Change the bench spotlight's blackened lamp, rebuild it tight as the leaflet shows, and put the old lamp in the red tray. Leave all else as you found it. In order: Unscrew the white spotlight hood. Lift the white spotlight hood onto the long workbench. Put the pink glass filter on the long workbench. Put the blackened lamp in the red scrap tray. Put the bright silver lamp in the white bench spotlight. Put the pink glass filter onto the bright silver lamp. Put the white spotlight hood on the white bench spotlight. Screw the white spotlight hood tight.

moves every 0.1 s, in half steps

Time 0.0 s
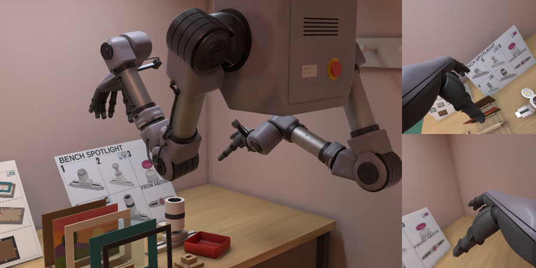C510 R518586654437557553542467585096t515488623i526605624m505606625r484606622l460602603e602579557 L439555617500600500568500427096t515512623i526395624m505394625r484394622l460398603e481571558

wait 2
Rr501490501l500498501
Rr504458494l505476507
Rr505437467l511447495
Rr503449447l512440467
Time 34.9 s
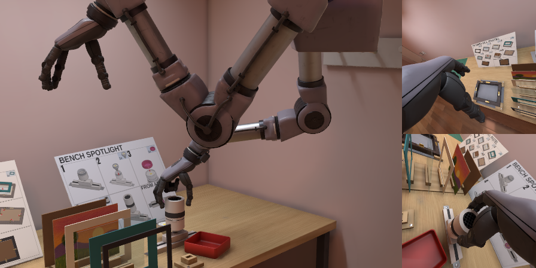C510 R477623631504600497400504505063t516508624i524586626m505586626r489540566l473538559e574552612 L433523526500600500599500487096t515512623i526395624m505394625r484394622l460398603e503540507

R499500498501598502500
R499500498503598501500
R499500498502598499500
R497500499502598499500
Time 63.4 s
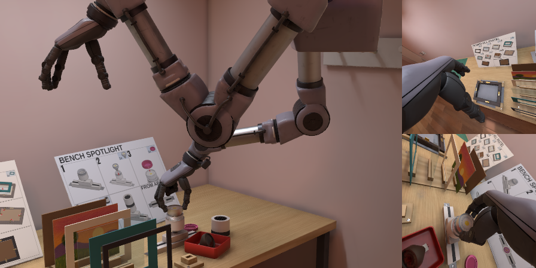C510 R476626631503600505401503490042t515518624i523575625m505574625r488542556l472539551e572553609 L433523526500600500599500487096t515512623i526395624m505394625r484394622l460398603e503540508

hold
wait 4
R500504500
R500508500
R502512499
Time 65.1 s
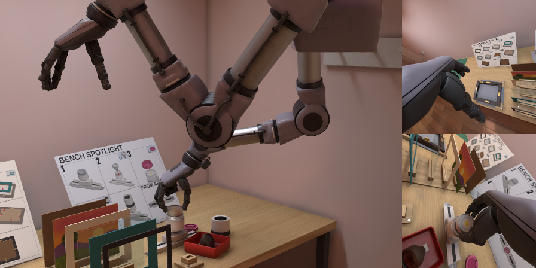C510 R476626631503600505401503490042t514516624i523574625m505574625r488543556l472540551e572554609 L433523526500600500599500487096t515512623i526395624m505394625r484394622l460398603e503540508

Rt502526495m500489497
Rt503524495
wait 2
Rt502518497i499491499m500491498
R500498500500502500500t500506499i500497499m500497499
R500498500500500500500t500499500i500501500m500501500
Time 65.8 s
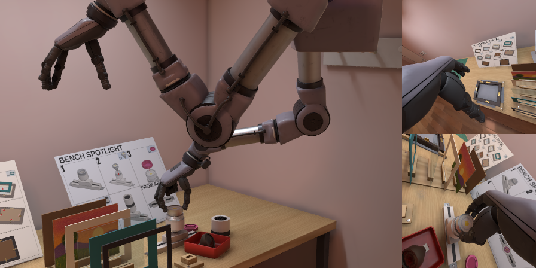C510 R476626631503600505400503491044t514516624i523575625m505575625r488543556l472540551e572553609 L433523526500600500599500487096t515512623i526395624m505394625r484394622l460398603e503540508

R501500502500496500500
R501500502500498500500t500499500
R500496500i500501500m500501500
R502478499t500497500i500502500m500503500
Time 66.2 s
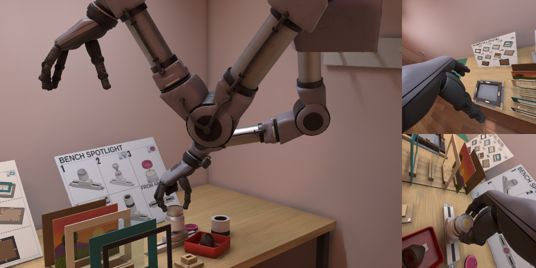C510 R476625631503600505401503490048t515515624i523577626m505577625r488543556l472540551e572553609 L433523526500600500599500487096t515512623i526395624m505394625r484394622l460398603e503540508

R502462504500502500500i500503500m500503500
R510462529498504501500t500495500i500505500m500505500r500499504l500499503
R518470556498506501500t500495500i501506500m500506500r500499505l500499504
R529492582498506501500t500497500r500499505l500499504
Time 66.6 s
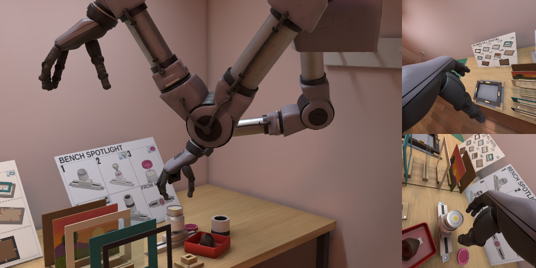C510 R479618639502600504400503493059t515509624i524583626m505583625r488542560l472539554e577550617 L433523526500600500599500487096t515512623i526395624m505394625r484394622l460398603e503540507

R532518593496506502500r500499505l500499504
R531542592496508502500r500499505l500499504
R529562582496508502500r500499504l500499503
R521580561498508501500l500499502
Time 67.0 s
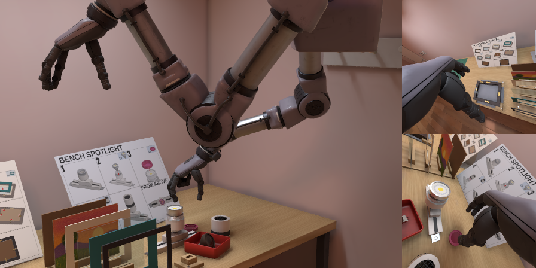C510 R486628658501600501400501498061t514509624i524584626m505584625r489540565l473538559e577544630 L433523526500600500599500487096t515512623i526395624m505394625r484394622l460398603e503540507

R515590544499508503500
R510588526499508503500
R505570511500506500500
R502542504
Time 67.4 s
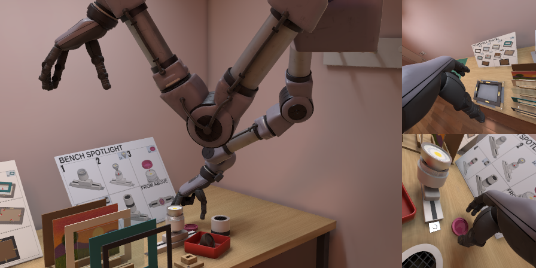C510 R487645663500600500400500503061t514509624i524584626m505584625r489540566l473538559e565547628 L433523526500600500599500487096t515512623i526395624m505394625r484394622l460398603e503540508

R500512500
hold
hold
R499526498
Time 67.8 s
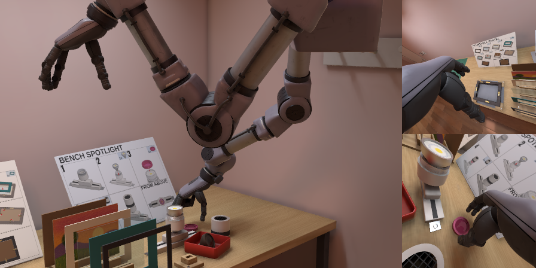C510 R488647663501600500400501503061t514509624i524584626m505584625r489540566l473538559e564548627 L433523526500600500599500487096t515512623i526395624m505394625r484394622l460398603e503540508

R502548499499500503500
R499532498
R500510500
hold
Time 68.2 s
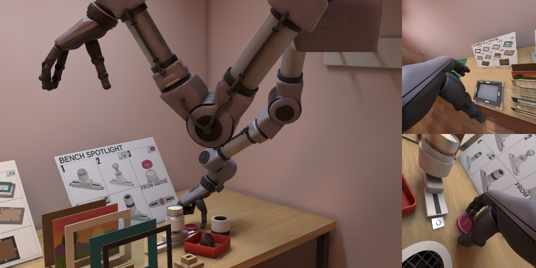C510 R488653663499600500400499503061t514509624i524584626m505584625r489540566l473538559e557548627 L433523526500600500599500487096t515512623i526395624m505394625r484394622l460398603e503540508

Rt501502500i500499500m500498500
Rt501505500i500496500m500495500
Rm500495500
Rt500505500i500495500m500495500
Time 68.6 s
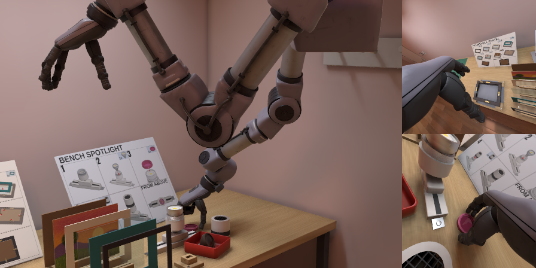C510 R488653663499600500400499503052t515513624i524581626m505580625r489540566l473538559e557548627 L433523526500600500599500487096t515512623i526395624m505394625r484394622l460398603e503540508

Rt500504500i500495500m500495500
Rt500504500i500495500m500495500
Rt500504500i499494500m500495500
Rt500499500i499494500m500500499
Rt500504499i500498499m500498499
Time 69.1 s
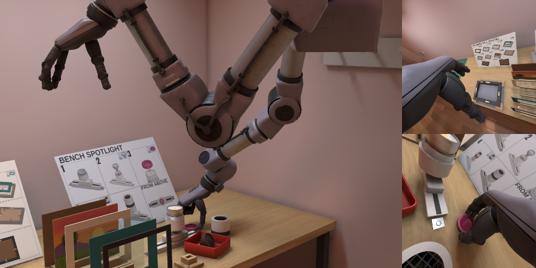C510 R488653663499600500400499503046t515514625i523575626m505575625r489540566l473538559e557548627 L433523526500600500599500487096t515512623i526395624m505394625r484394622l460398603e503540508

Rt500510499i500498499m500497499r500500498l500500498
Rt501516498i500496499m500494499r500500497
Rt501514498i500494499l500500497
Ri499493499m500492498r500500497
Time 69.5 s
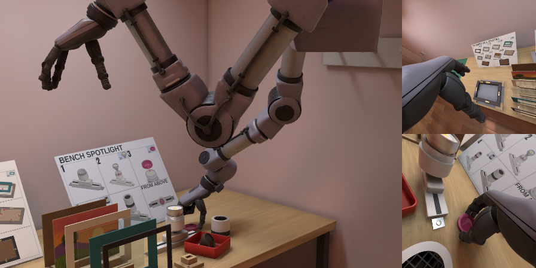C510 R488653663499600500400499503044t515517624i523576625m505576625r489540563l473538557e557548627 L433523526500600500599500487096t515512623i526395624m505394625r484394622l460398603e503540508

Rr500500497l500500498
Rl500500498
Rr500500497l500500498
hold
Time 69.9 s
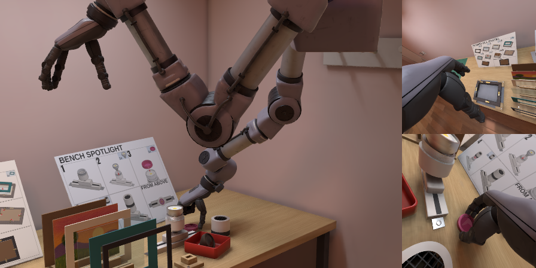C510 R488653663499600500400499503044t515517624i523575625m505575625r489540559l473538554e557548627 L433523526500600500599500487096t515512623i526395624m505394625r484394622l460398603e503540508

R500498500r500501497l500501498
R500488500
R500474500
R498444496r500501499l500501498
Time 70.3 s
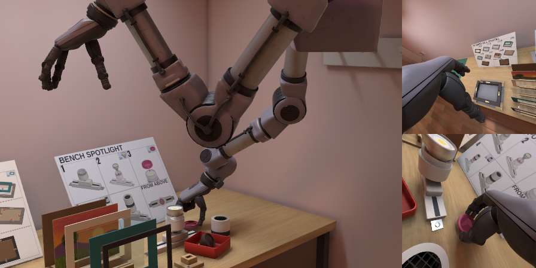C510 R487648663499600500400499503044t515517624i523575625m505575625r488541557l473539553e560548627 L433523526500600500599500487096t515512623i526395624m505394625r484394622l460398603e503540508

R497416490
R493404477
R487404460
R478414442
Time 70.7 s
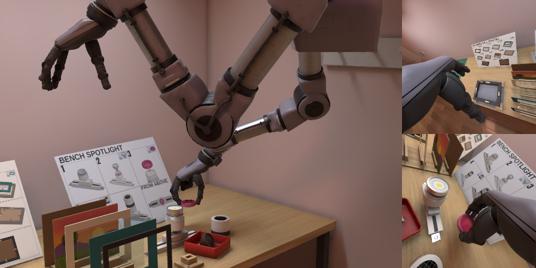C510 R485628656500600500400500503044t515517624i523575625m505575625r488542556l472539551e576545629 L433523526500600500599500487096t515512623i526395624m505394625r484394622l460398603e503540507

R474426428499500503500
R469444413
R468464407
R470492417
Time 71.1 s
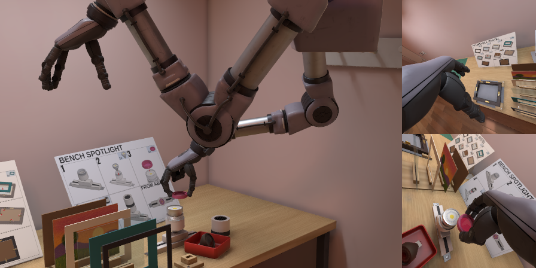C510 R479617638498600500400498504044t515517624i523575625m505575625r488542556l472539551e580549619 L433523526500600500599500487096t515512623i526395624m505394625r484394622l460398603e503540508

R475512434
R486520462501498502500
R497518488
R500512500500500500500
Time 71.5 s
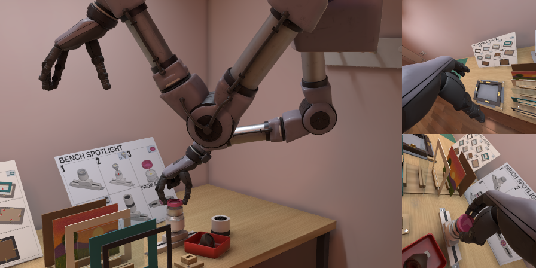C510 R476621631498600500400498503044t515517624i523575625m505575625r488542556l472539551e577553609 L433523526500600500599500487096t515512623i526395624m505394625r484394622l460398603e503540508

hold
R500500500
hold
hold
R500504500
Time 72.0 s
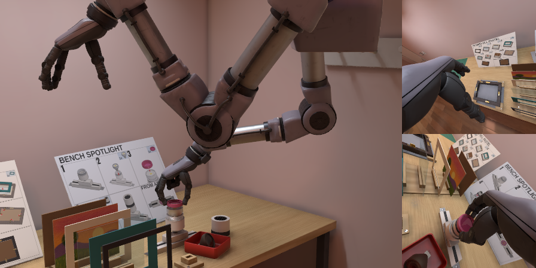C510 R476621631498600500400498503044t515517624i523575625m505575625r488542556l472539551e576553609 L433523526500600500599500487096t515512623i526395624m505394625r484394622l460398603e503540508

R501508502
R501508502502500499500
R500506500
R499508498
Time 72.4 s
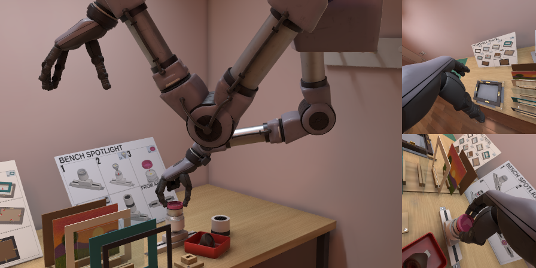C510 R476623631498600501400498503044t515517624i523575625m505575625r488542556l472539551e576553608 L433523526500600500599500487096t515512623i526395624m505394625r484394622l460398603e503540508

R500508500
hold
hold
R502500499500498500500t501510499i500495500m500494499l500501500
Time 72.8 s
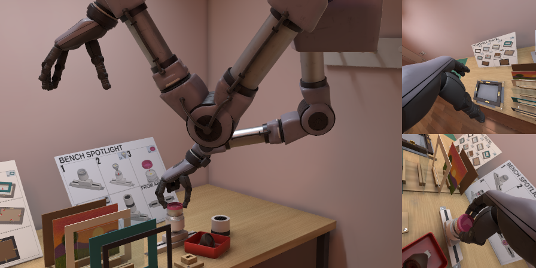C510 R476623631498600501400498503044t515517624i523575625m505575625r488542556l472539551e575553608 L433523526500600500599500487096t515512623i526395624m505394625r484394622l460398603e503540508

Rt500503500i500498500m500498500
Rt500499500i500501500m500501500l500499500
R500502500500502500500l500499500
R501502502500500500500t500499500i500501500m500501500
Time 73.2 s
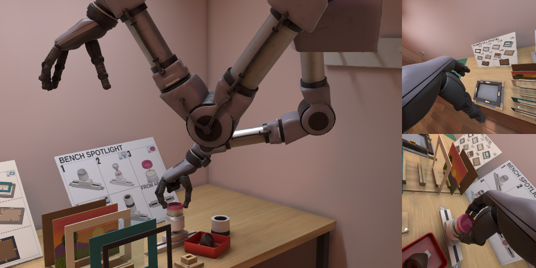C510 R476624631498600501400498503047t515515624i523576625m505577625r488542556l472539551e576553608 L433523526500600500599500487096t515512623i526395624m505394625r484394622l460398603e503540508

Ri500501500m500501500
R500500500t500497500i500503500m500503500
R499498498500502500500t500495500i501507500m500506500r500499503l500499502
R500480500t500496500i501505500m500505500r500499505l500499505
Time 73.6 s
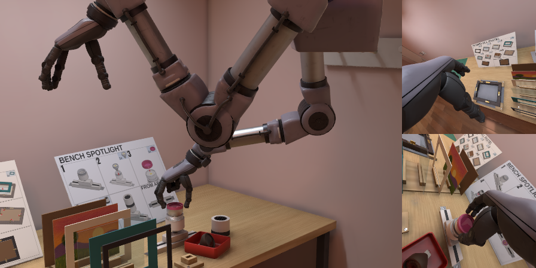C510 R476623631498600501400498503055t515511624i524581626m505581625r488542558l473538552e576553608 L433523526500600500599500487096t515512623i526395624m505394625r484394622l460398603e503540508

R504462505t500501500i500501500m500501500r500498506l500499506
R528460517t500498500i500502500m500503500r500499506l500499505
R553466532t500495500i501505500m500506500l500500504
R578478546499500498500t500494500i501506500r500500503
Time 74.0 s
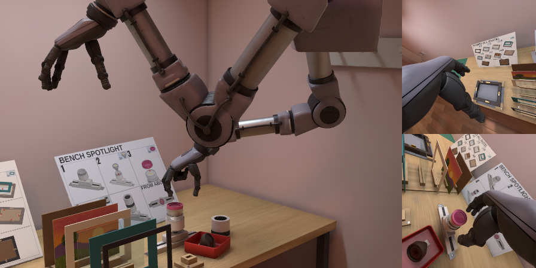C510 R485615636498600501400498503063t515508624i524586626m505586625r489540565l473538559e584549615 L433523526500600500599500487096t515512623i526395624m505394625r484394622l460398603e503540507

R588496553
R591516554
R590532552
R577554545497500499500
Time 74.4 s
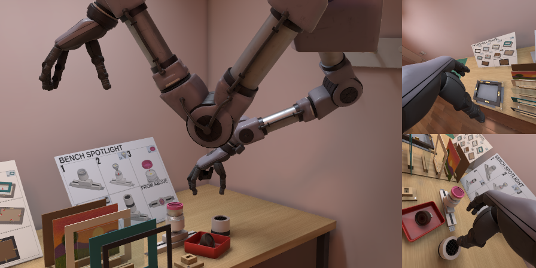C510 R504619647499600500400499503067t515506624i524588626m505588625r489540566l473538559e599536630 L433523526500600500599500487096t515512623i526395624m505394625r484394622l460398603e503540507

R565574537
R540576523
R519568511
R506540504
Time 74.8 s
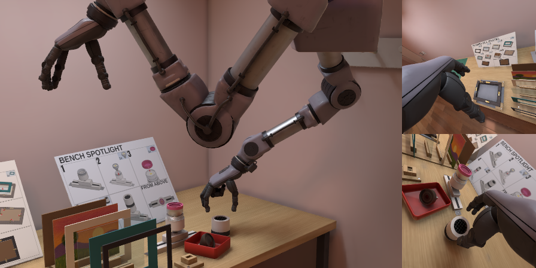C510 R512635652499600499400499503067t515506624i524588626m505588625r489540566l473538559e597538628 L433523526500600500599500487096t515512623i526395624m505394625r484394622l460398603e503540508

R500512500
R500502500
hold
R500504500
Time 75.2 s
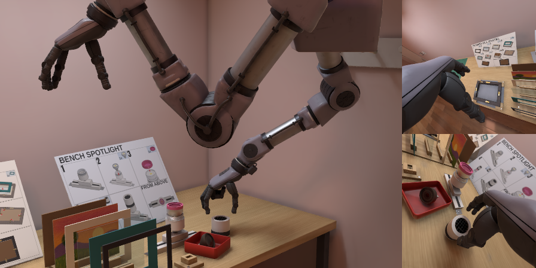C510 R512635652499600500400499503067t515506624i524588626m505588625r489540566l473538559e596539627 L433523526500600500599500487096t515512623i526395624m505394625r484394622l460398603e503540508

R500522500501500497500
R500542500
R498546496
R501540497
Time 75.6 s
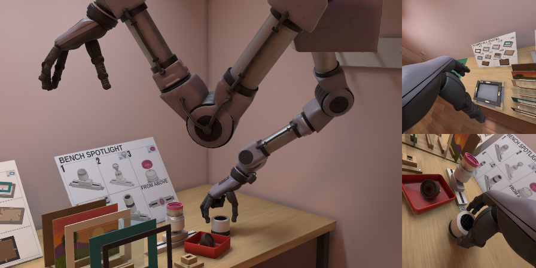C510 R512644651500600500400500503067t515506624i524588626m505588625r489540566l473538559e592542625 L433523526500600500599500487096t515512623i526395624m505394625r484394622l460398603e503540508

R502524499
hold
hold
R500500500t500503500i500499500m500498500
Rt500506500i500496500m500495500
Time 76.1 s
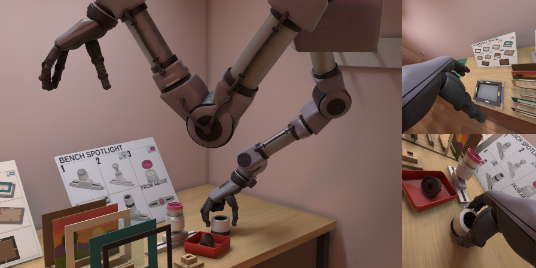C510 R512646651500600500400500503065t515507624i524588626m505587625r489540566l473538559e590544624 L433523526500600500599500487096t515512623i526395624m505394625r484394622l460398603e503540508

hold
Rt500505500i500495500m500495500
Rt500504500i500495500m500495500
Rt500504500i500495500m500495500
Rt500499500i500495500m500501500
Rt501511499m500496499r500500499l500500499
Rt502523496i499491499m500490498r500500497l500500497
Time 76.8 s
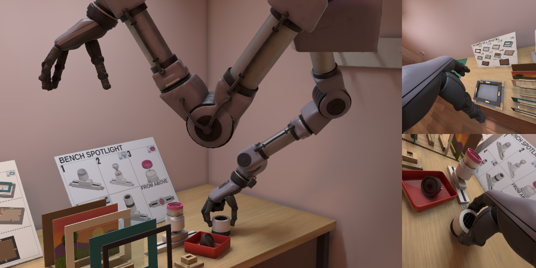C510 R512646651500600500400500503054t515512624i524580626m505581625r489540566l473538559e590544624 L433523526500600500599500487096t515512623i526395624m505394625r484394622l460398603e503540508

Rt503533493i499486498m500485497
Rt502531493i499485498r500500497
Rt502532492i499482497m500483496r500500497l500500498
Rl500500498
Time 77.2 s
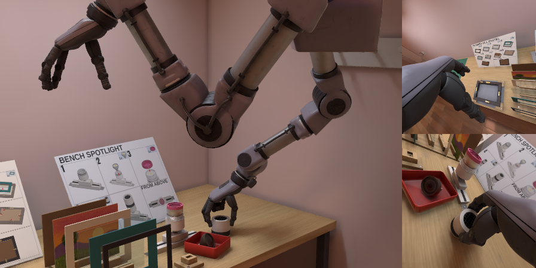C510 R512646651500600500400500503051t514515624i524580626m505580625r489540562l473538556e590544624 L433523526500600500599500487096t515512623i526395624m505394625r484394622l460398603e503540508

Rr500500497l500500498
Ri499483497l500501498
R500498500t504532492r500501497l500501498
R500488500
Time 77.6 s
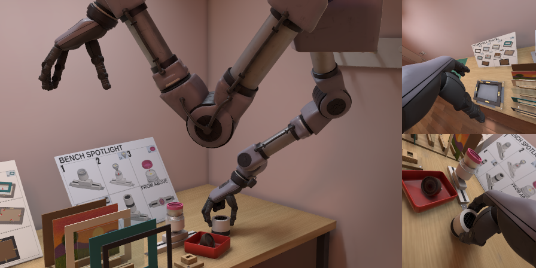C510 R512645651500600500400500503051t514514624i523580625m505580625r488541558l473539553e590544624 L433523526500600500599500487096t515512623i526395624m505394625r484394622l460398603e503540508

R500474500500498500500r500501498l500501498
R495454498500486500500
R488436495500474500500
R480428492500466500500r500501499l500501499
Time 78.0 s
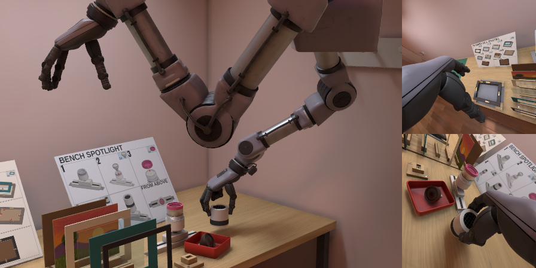C510 R511634651500600501401500490051t515514624i523580625m505580625r488541557l472540551e594539629 L433523526500600500599500487096t515512623i526395624m505394625r484394622l460398603e503540507

R475430485500464500500
R466434481500466500500
R463438478497466499500
R457442476497466499500
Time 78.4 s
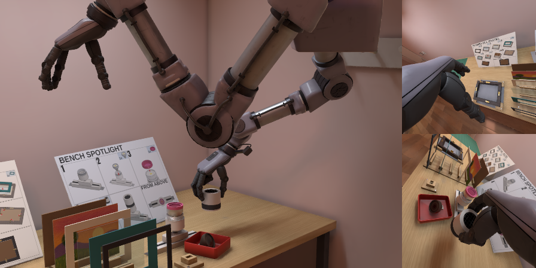C510 R503620646501600501407501464051t515514624i523580625m505580625r488542556l472540551e594532639 L433523526500600500599500487096t515512623i526395624m505394625r484394622l460398603e503540508

R452444474500466500500
R450450471500466500500
R448454472498466501500
R443458470498466501500
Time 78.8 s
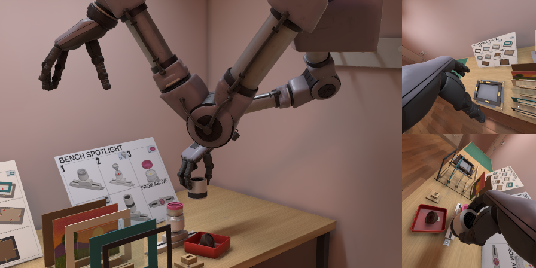C510 R492609640500600501419501441051t515514624i523580625m505580625r488542556l472540551e586532643 L433523526500600500599500487096t515512623i526395624m505394625r484394622l460398603e503540508

R441464466500466500500
R440476465499468498500
R440490467499468498500
R450516475500470500500
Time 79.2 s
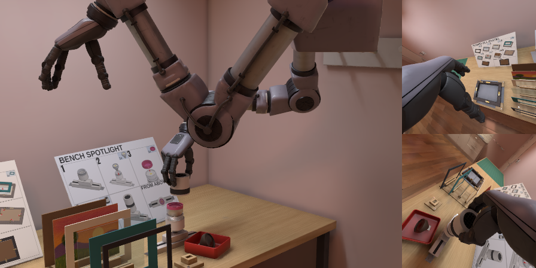C510 R479606633500600501437501423051t515514624i523580625m505580625r488542556l472540551e572541637 L433523526500600500599500487096t515512623i526395624m505394625r484394622l460398603e503540508

R470536484500474500500
R488534490500484500500
R496522497
R501512502
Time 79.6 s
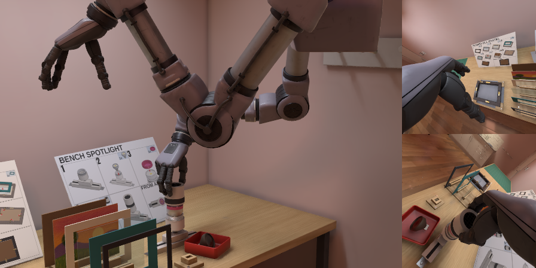C510 R477612631500600501445501417051t515514624i523580625m505580625r488542556l472540551e563546630 L433523526500600500599500487096t515512623i526395624m505394625r484394622l460398603e503540508

R500504500
hold
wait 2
R501504502
R501508502498500501500
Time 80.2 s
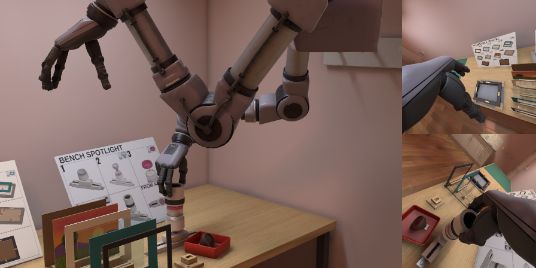C510 R477613631500600501444501417051t515514624i523580625m505580625r488542556l472540551e563546630 L433523526500600500599500487096t515512623i526395624m505394625r484394622l460398603e503540508

R501508502
R501508502
R500510500
R499510498
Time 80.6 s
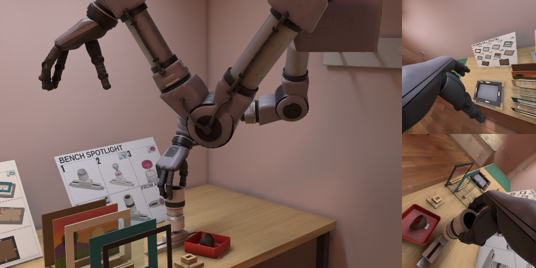C510 R477615631500600500444500417051t515514624i523580625m505580625r488542556l472540551e562547630 L433523526500600500599500487096t515512623i526395624m505394625r484394622l460398603e503540508

R500510500
R500510500
R500512500
R500512500
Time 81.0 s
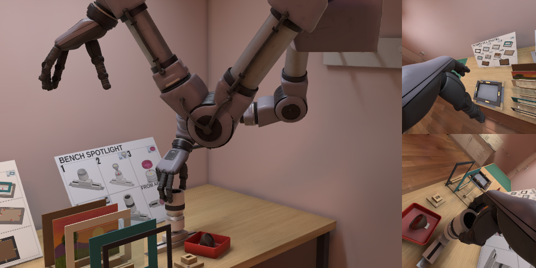C510 R477617631500600500444500417051t515514624i523580625m505580625r488542556l472540551e561547628 L433523526500600500599500487096t515512623i526395624m505394625r484394622l460398603e503540508

R500510500
R500510500
R500510500
R500510500
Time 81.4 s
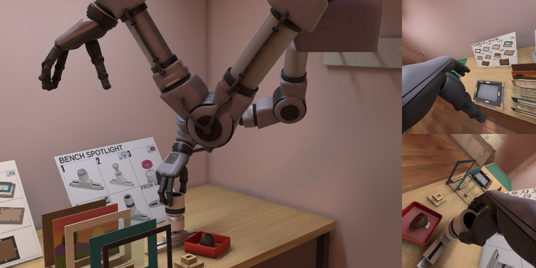C510 R477620631500600500444500417051t515514624i523580625m505580625r488542556l472540551e560548628 L433523526500600500599500487096t515512623i526395624m505394625r484394622l460398603e503540508

R500510500
R500510500
R500512500
R500508500
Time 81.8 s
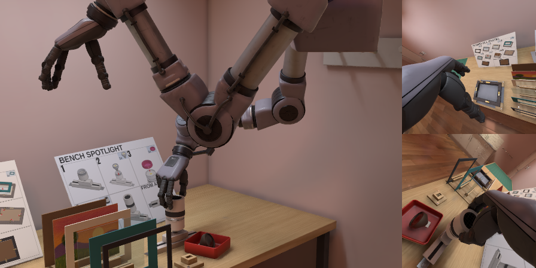C510 R477622631500600500444500417051t515514624i523580625m505580625r488542556l472540551e559548627 L433523526500600500599500487096t515512623i526395624m505394625r484394622l460398603e503540508

R500504500
hold
hold
R502502499500512500500
